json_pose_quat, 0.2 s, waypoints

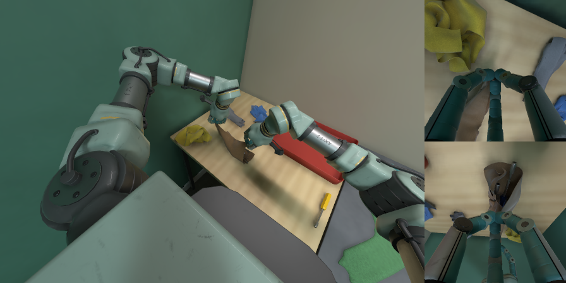R 490 178 109, 17 37 -91, -79 60 10, 0, tips 0 -7 148, 4 3 147, -7 4 147. L 513 388 101, 16 36 -92, 70 61 37, 2, tips 0 8 148, 7 -5 147, -9 -5 146. Base. Camera 86 52 591, 49 41 -77, 64 -77 0
{"right": {"position": [0.490, 0.178, 0.109], "rotation": [0.159, -0.427, 0.880, 0.134], "gripper": 0.000, "thumb": [0.000, -0.007, 0.148], "index": [0.004, 0.003, 0.147], "middle": [-0.007, 0.004, 0.147]}, "left": {"position": [0.513, 0.388, 0.101], "rotation": [0.003, 0.389, 0.898, 0.204], "gripper": 0.002, "thumb": [0.000, 0.008, 0.148], "index": [0.007, -0.005, 0.147], "middle": [-0.009, -0.005, 0.146]}, "base": [0.000, 0.000, 0.000]}

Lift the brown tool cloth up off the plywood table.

{"right": {"position": [0.489, 0.178, 0.112], "thumb": [0.000, 0.006, 0.141], "index": [-0.009, -0.005, 0.138], "middle": [0.008, -0.004, 0.138]}, "left": {"position": [0.513, 0.388, 0.104], "rotation": [0.002, 0.389, 0.898, 0.205], "gripper": 0.000, "thumb": [0.000, -0.006, 0.140], "index": [-0.008, 0.005, 0.138], "middle": [0.005, 0.003, 0.138]}}
